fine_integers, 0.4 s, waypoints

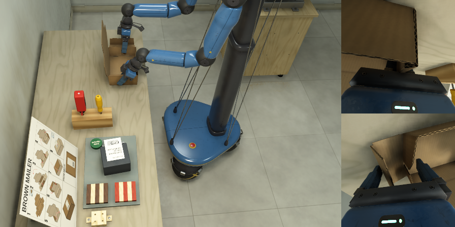R 505 -180 46, 15 21 -97, 5 98 21, 94. L 548 77 25, 55 -3 -84, 6 100 0, 13. Base. Camera 607 1437 1463, -16 -60 -78, -98 17 7
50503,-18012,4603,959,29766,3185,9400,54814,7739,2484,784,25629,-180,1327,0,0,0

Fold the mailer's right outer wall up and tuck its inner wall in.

50764,-16229,8642,840,29093,7295,9400,54920,7727,1162,790,25620,-231,920,0,10,-2
